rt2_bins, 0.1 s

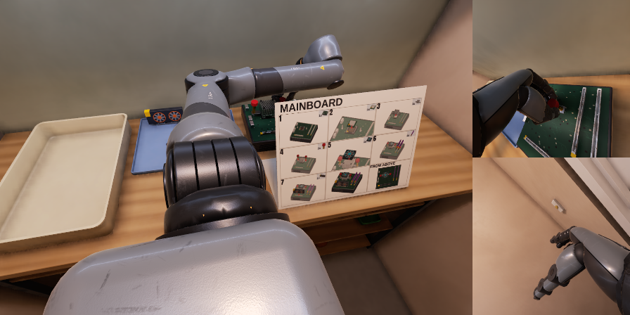R 513 -296 405, 79 61 -4, 61 -79 8, 96, tips 17 -13 122, 29 106 123, 6 107 125, -18 107 121. L 362 712 120, 1 -1 -100, 66 -75 1, 16, tips 16 -30 123, 25 -62 124, 6 -62 124, -13 -40 63. Head 79 49. Camera 66 77 579, 13 64 -76, 98 -19 0

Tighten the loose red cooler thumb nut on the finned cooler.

0 128 128 128 128 128 128 0 128 128 128 128 128 128 128 128 128 128 128 128 128 128 128 128 128 122 252 128 128 128 128 128 128 128 128 128 128 128 128 128 128
